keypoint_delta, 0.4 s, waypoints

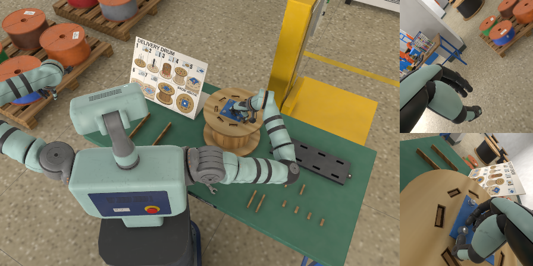R 152 1095 848, 0 100 0, -79 0 62, 11, tips 14 22 91, 15 56 92, 5 37 62. L -611 941 845, 0 100 0, 93 0 -38, 27, tips 13 -20 104, 18 -59 105, 3 -59 105. Base. Camera 1289, -1 82 57, 100 1 0

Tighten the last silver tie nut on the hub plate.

R500500502494500503505500495t500505500i500495500m500500500 L500500500504500498496500501t500500500m500501500 B500500500
